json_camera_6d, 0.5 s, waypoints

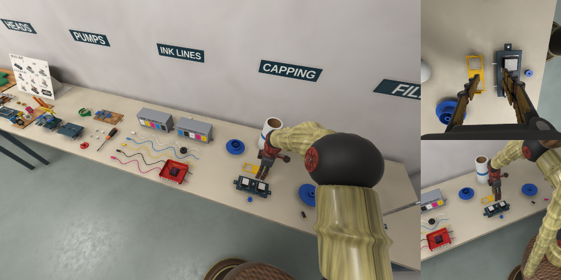R 277 170 934, 0 63 78, -32 74 -59, 58. Base. Camera 934, 0 -62 -78
{"arm": {"position": [0.277, 0.170, 0.934], "rotation": [0.947, 0.249, -0.205, -0.323, 0.736, -0.595], "gripper": 0.058}, "base": [0.000, 0.000, 0.000]}

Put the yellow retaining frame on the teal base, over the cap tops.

{"arm": {"position": [0.275, 0.148, 0.999], "rotation": [0.947, 0.249, -0.205, -0.322, 0.740, -0.590], "gripper": 0.058}, "base": [0.000, 0.000, 0.001]}
